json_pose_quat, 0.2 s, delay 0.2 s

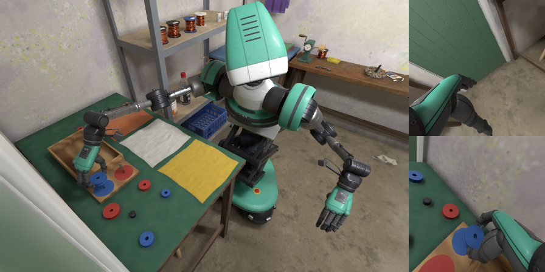R 771 -281 861, 0 0 -100, 97 23 0, 50, tips 16 15 124, 24 80 125, 6 79 125, -10 43 56, -22 42 51. L 311 459 705, 0 0 -100, -100 0 0, 96, tips 15 12 123, 21 -106 124, 4 -106 125, -13 -107 122, -28 -104 102. Base. Camera 895 311 1488, -59 -44 -68, -59 81 -1
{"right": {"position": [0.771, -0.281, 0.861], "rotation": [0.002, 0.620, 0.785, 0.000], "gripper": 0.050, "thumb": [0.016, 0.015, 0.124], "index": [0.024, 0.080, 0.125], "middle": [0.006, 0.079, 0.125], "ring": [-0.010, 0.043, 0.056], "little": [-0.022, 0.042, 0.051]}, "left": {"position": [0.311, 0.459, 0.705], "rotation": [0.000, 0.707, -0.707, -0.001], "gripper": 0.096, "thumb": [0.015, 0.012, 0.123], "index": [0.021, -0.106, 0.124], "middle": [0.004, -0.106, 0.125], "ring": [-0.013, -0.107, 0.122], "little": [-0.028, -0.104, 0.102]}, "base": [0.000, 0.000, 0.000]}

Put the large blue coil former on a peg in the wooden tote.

{"right": {"position": [0.771, -0.281, 0.854], "gripper": 0.035, "thumb": [0.017, 0.039, 0.120], "index": [0.023, 0.067, 0.123], "middle": [0.006, 0.068, 0.122], "little": [-0.021, 0.042, 0.051]}}
